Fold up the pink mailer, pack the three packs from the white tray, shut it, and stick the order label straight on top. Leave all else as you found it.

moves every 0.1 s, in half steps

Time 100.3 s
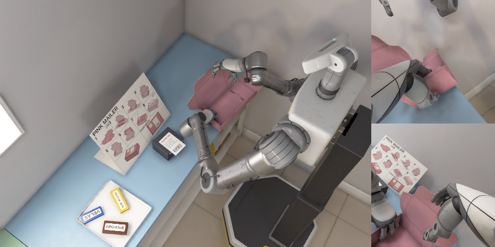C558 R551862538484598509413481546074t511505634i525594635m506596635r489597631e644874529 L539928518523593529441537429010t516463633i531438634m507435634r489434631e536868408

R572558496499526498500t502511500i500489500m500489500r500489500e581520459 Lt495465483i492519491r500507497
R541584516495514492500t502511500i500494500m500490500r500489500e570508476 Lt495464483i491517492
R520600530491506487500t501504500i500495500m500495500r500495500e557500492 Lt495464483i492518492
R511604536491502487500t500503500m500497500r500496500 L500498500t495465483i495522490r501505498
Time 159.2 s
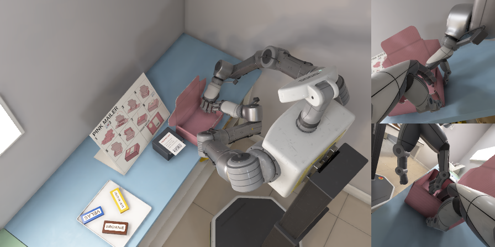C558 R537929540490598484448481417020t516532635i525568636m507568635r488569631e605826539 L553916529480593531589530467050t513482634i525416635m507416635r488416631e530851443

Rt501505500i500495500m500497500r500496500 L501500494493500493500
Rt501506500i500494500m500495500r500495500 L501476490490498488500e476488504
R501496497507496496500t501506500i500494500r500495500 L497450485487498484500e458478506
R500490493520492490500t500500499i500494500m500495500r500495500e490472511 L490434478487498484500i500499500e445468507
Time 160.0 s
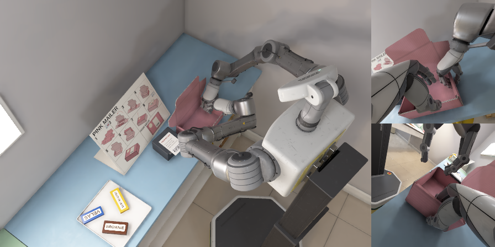C558 R538928541496600494451493413009t516535635i525561635m507559636r488558632e604820541 L544903519492598518590515460049t513482634i524418635m507416635r488416631e508844439

Rt501508498i499496499m500499499 L413488440486520497500e400470441
Rt502517495i498492498m499498498 L413494440486520497500e406466437
Rt502522492i498490497m499497497r500497499 L412504443486520497500e414462437
Rt502519492m500495497r500496498 L412512445487520499500e422460436
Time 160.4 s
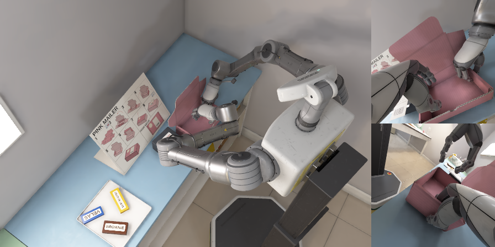C558 R538928541496600494451493413005t516538634i524560635m506558635r488556632e604820541 L526902506497600509584508446049t513482634i525417636m507416635r488416631e488838426

Rt502520493i498489496m500493497r500495498 L411520448487520499500e430460436
Rt501519494 L415524450488522496500e438460438
Rt501519493m499494498 L435520463491516497500
Rt502520493i499490496 L471508481
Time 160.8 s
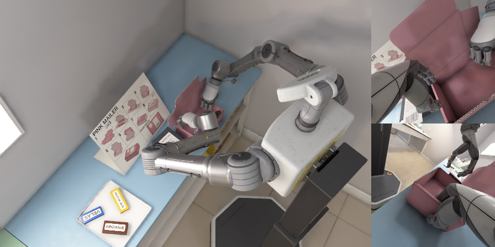C558 R537928541496600494451493413004t516537634i524559635m506557635r488555632e604820541 L509907497499600502575502434049t513482634i525417636m507416635r488416631e475830413

Rt502520493
Rt501520493 L502498499
Rt501520493
Rt501520493
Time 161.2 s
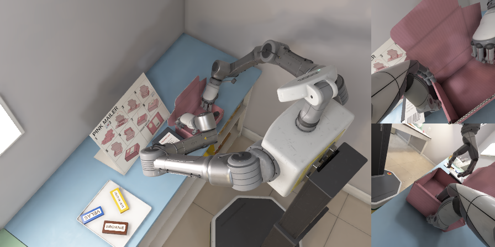C558 R538928541496600494451493413004t516537634i525559635m506557635r488555632e604820541 L509907496499600501575501434049t513482634i525417636m507416635r488416631e475830412

Rt501520493
R502498496t501520493 L501500497
Rt501520493 L501500497
Rt501520493
Rt501520493
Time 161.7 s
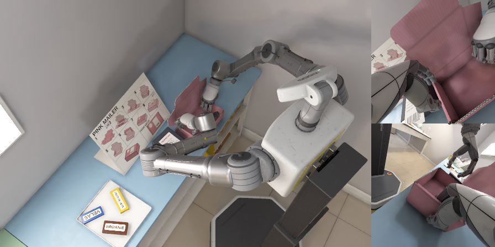C558 R538928541496600494451493413004t516537634i525559635m506557635r488555632e604820542 L509907496499600501575501434049t513482634i525417636m507416635r488416631e475830412

Rt501520493
Rt501520493m500495498 L499502498
Rt500520493 L497510499500502500500
Rt500520493r501497499 L498518501500504500500
Rt500520493 L497520502501504502500
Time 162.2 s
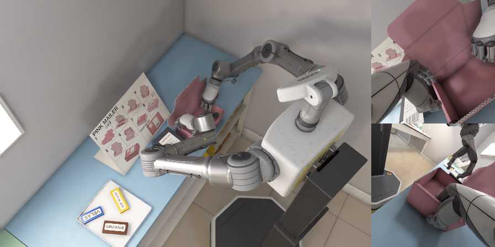C558 R538928541496600494451493413004t516537634i525559635m506557635r488555632e605820542 L508909496499600501574501433049t513482634i525417636m507416635r488416631e475831412

Rt500520493 L497520502501504502500
Rt500520493 L498516501
Rt500520493 L500512500
Rt500520493 L501512497
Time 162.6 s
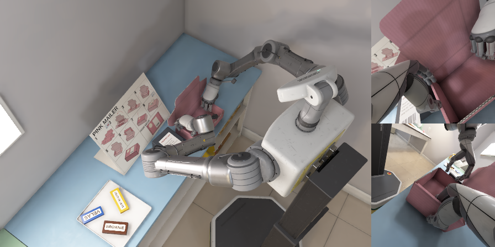C558 R538928541496600494451493413004t516537634i525559635m506557635r489555632e605820541 L507912497499600501573502431050t513483634i525417636m507416635r488416631e476832412

Rt500520493 L501516497e505504504
R501498497t500520493 L499520496
Rt500520493 L499524496
Rt500520493
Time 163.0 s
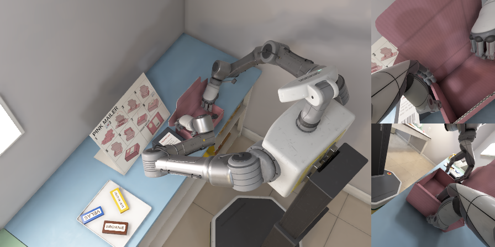C558 R538928541496600494451493413004t516537634i525559635m506557635r489555632e604820541 L508913497500600501573501431050t513483634i525417636m507416635r488416631e476832412

Rt500520493
Rt500520493 Lt500499501
Rt500520493 Lm499500501
Rt500520493 L501512494t500501501i500497500m499497501r500497500
Rt500520493 L500484493t499505501i500494500m499493501r500494500
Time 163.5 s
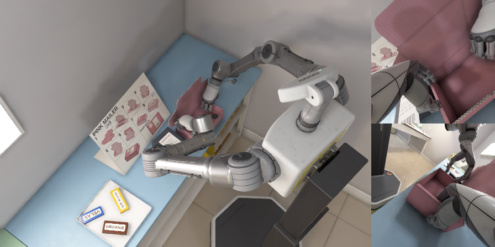C558 R538928541496600494451493413004t516537634i525559635m506557635r489555632e604820541 L508913497500600500573500431050t513482634i525415636m506415635r488415631e476831413

Rt500520493 L497454488502502503500t498511500i500491500m499488501r501491500e480474491
Rt499520493 L486436464503512501500i500492500m500490500r501492500e460454469
Rt499520493 L475444433501522502500t499505499m501495499r500495500e449444436
Rt499520493 L465466410500528500500m501500500e447446408
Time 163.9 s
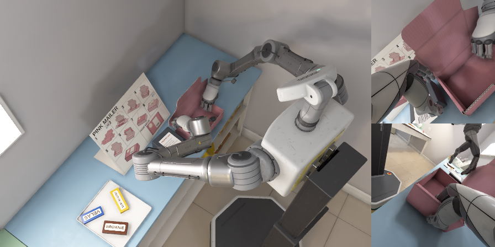C558 R538928541496600494451493413004t516537634i525559635m506557635r489555632e605820542 L504902488498600501565502424071t512493634i525406636m506404635r489406631e469824405

Rt499520493 L458482399500530500500m500501500e453446395
Rt499520493 L452492397499530498500m500501500e460444388
Rt499520493 L447494401499528498500e471444385
Rt499520493 L443496401499524498500e481444391
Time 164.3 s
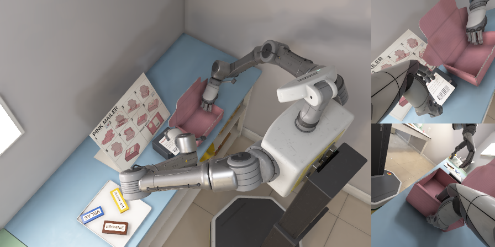C558 R537928540497600494451493413004t516537634i525559635m506557635r489555632e604820541 L494900468499600501548502412070t512492634i525406636m507406635r488406631e461813382

Rt499520493 L441498402499520498500e488444393
Rt499520493 L438498404499518498500e496444395
Rt499520493 L437498407499516498500e503446402
Rt499520493 L434498409500516500500e509448411
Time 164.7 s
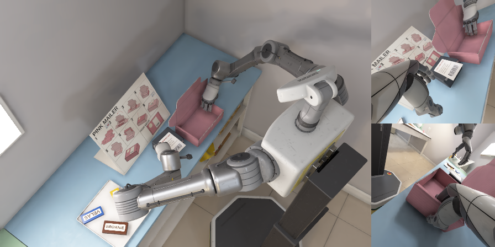C558 R537928540496600494451493413004t516537634i525559635m506557635r489555632e604820541 L481900449499600501536501407070t512492634i525406636m507406635r488406631e460802360

Rt499520493 L434502409500516500500
Rt499520493 L434500409499516498500
Rt499520493 L435500408499514498500
Rt499520493 L437498410500514500500
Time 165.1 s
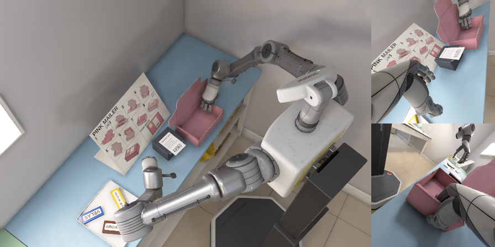C558 R537928540496600494451493413004t516537634i525559635m506557635r489555632e604820542 L467900430500600501526501403070t512492634i525406636m507406635r488406631e464793342

Rt499520493 L437500410500516500500
Rt499520493 L437500410499516498500
Rt499520493 L437502410499514498500
Rt499520493 L437500410500514500500
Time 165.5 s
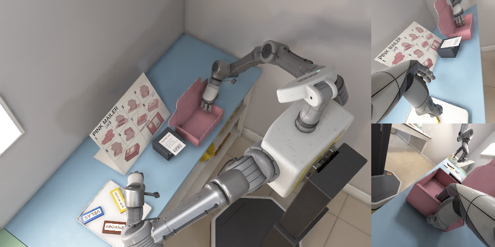C558 R537928540497600494451493413004t516537634i525559635m506557635r489555632e604820541 L453901411500600500514500401070t512492634i525406636m507406635r488405631e472792327

Rt499520493 L437500410500516500500
Rt498520493 L437500410500516500500
Rt498520493 L436506413498514501500
Rt498520493 L439518413498514501500
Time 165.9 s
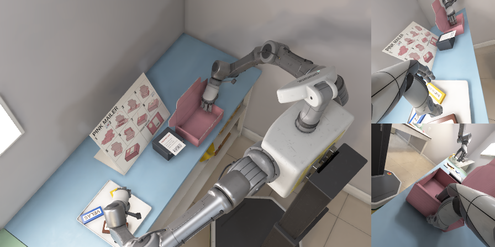C558 R537928540496600494451493413004t516537634i525559635m506557635r489555632e604820541 L439902392500600500503500400070t512492634i525406636m507406635r488406631e479794318

Rt498520493 L443532416500514500500
Rt498520493 L446544418500514500500
Rt498520493 L453544428498512501500
Rt498520493 L474528457498508501500
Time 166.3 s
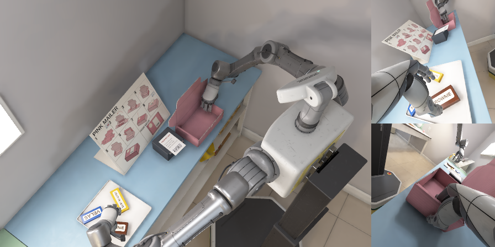C558 R537928540497600494451493413004t516537634i525559635m506557635r489555632e604820541 L428910376501600501493501400070t512492634i525406636m507406635r488406631e480804319

Rt498520493
Rt498520493 L503498501
Rt498520493
Rt498520493 L503504501
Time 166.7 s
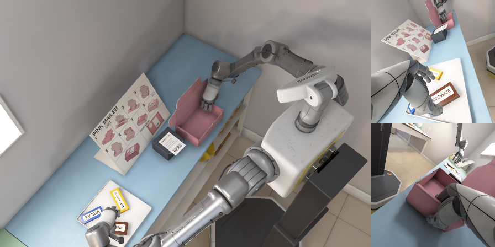C558 R538928540496600494451493413004t516537634i525559635m506557635r489555632e604820541 L428911376500600500493500400070t512492634i525406636m507406635r488406631e480805319

Rt498520493 L498530501
Rt498520493 L495556503
Rt498520493 L493562504498502501500
Rt498520493 L495554503
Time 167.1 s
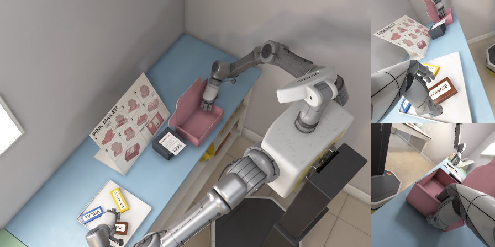C558 R537928540497600494451493413004t516537634i525559635m506557635r489555632e604820541 L426922376501600500492500400070t512492634i525406636m507406635r488406631e480815324

Rt498520493 L498540501
Rt498520493 L504530499
Rt498520493 L503520501
Rt498520493 L502518499
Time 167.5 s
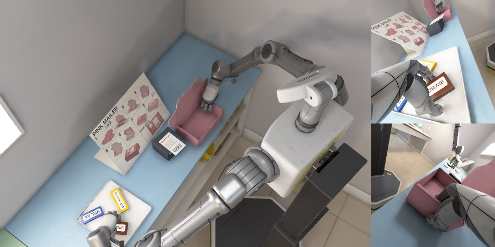C558 R537928540496600494451493413004t516537634i525559635m506557635r489555632e604820541 L426928377500600500492500400070t512492634i525406636m507406635r488406631e480822327

Rt498520493 L503510501
Rt498520493
Rt497520493
Rt497520493
Rt497520493 Lt500497500i500501499m500502500r500503500
Rt497520493 Lt501495500i500504499m500505500r500505500
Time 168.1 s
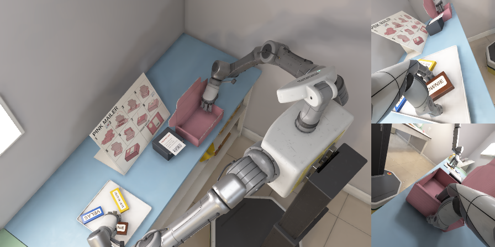C558 R537928540497600494451493413004t516537634i525559635m506557635r489555632e604820541 L426930377500600500492500400069t512492634i525406635m506406635r488406631e481823328

Rt497520493 Lt501495500i500505500r500505500
Rt497520493 Lt501495500i500506500m500505500r500505500
Rt497520493 Lt501496500i500506500m500505500r500505500
Rt497520493r499498499 Lt501496500i500505500m500505500r500505500
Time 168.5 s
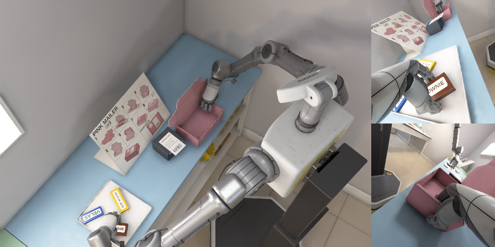C558 R537928540497600494451493413004t516537634i525559635m506557635r489555632e604820541 L426930377500600500492500400057t513486634i525413635m506412635r488413631e481823328

Rt497520493 Lt501496500i500505500m500504500r500505500
Rt497520493 L502498499t501496500i500504500m500504500r500505500
Rt497520493 Lt500501500i500505500m500504500r500499500
Rt497520493 Li500499500m500501500r500499500
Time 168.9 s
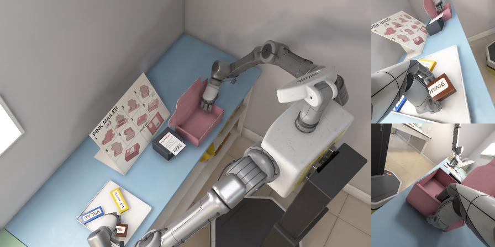C558 R537928540496600494451493413004t516537634i525559635m506557635r488555632e604820541 L426930377500600500492500400052t513485634i525416635m506416635r488416631e481823328

Rt497520493 Lt501489499i500504500m500501500r500501500
Rt497520493i498489496 Lt502478497i499509499m500503499
Rt497520493 Lt502472495i499514498m500506499r500504500
Rt496520493 Lt502475495m500507498
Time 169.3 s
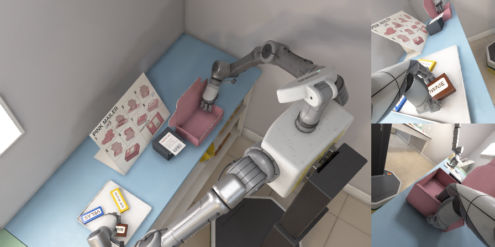C558 R537928540497600494451493413004t516537634i525559635m506557635r488555632e604820541 L426930377500600500492500400050t513482634i525417635m507416635r488416632e481823328

Rt496520493 Lt502474495i499516497m500509498
Rt496520492m500496497 Lt502474494r500505499
Rt496520492 Lt502474494
Rt496520493m500496498 L502494499t502474494
Rt496520493 L502474499t502474495
Rt496520493 L503448501500498500500t502474495
Rt496520493 L503418501500494500500t502474495
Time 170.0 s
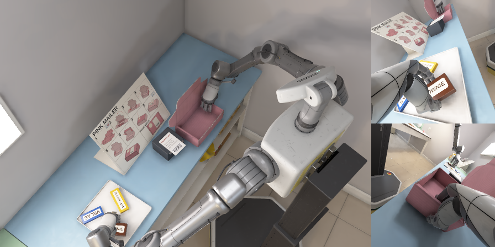C558 R537928540497600494451493413004t516537634i525558635m506557635r488555632e604820541 L426925376500600499492499400049t513482634i525417635m507416635r488416631e480819326

Rt496520493 L508400505500488500500t502474494
Rt496520493 L522400524502484499500t502473494
Rt496520493 L541416548503482501500t502473495
Rt496520493 L556446568502482499500t502473495
